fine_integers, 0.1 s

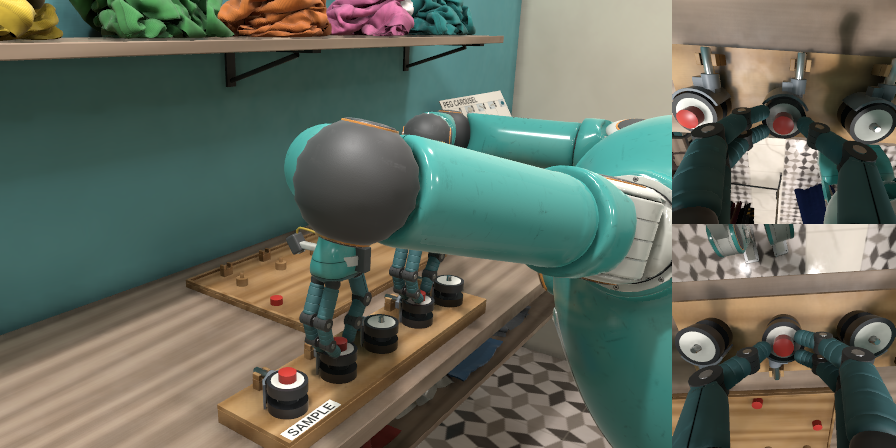R 349 64 82, 0 0 -100, 17 99 0, 23, tips 0 -22 145, 12 19 146, -12 18 146. L 383 259 79, 0 3 -100, -16 -99 -3, 28, tips 0 22 146, 12 -23 148, -12 -23 147. Base. Camera 33 912 468, 46 -84 -30, -88 -48 1
34875,6351,8226,2665,31283,29,2347,0,-2215,14450,1152,1856,14581,-1151,1827,14599,38330,25945,7927,-31021,2511,20,2801,0,2219,14572,1152,-2294,14754,-1151,-2290,14728,0,0,0

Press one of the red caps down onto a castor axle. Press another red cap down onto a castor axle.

34831,5866,9647,2665,31252,621,2623,0,-2240,14547,1151,2161,14681,-1152,2072,14646,38323,25959,7654,-31004,2511,61,1319,0,806,14076,1152,-932,14352,-1151,-1015,14324,1,0,0
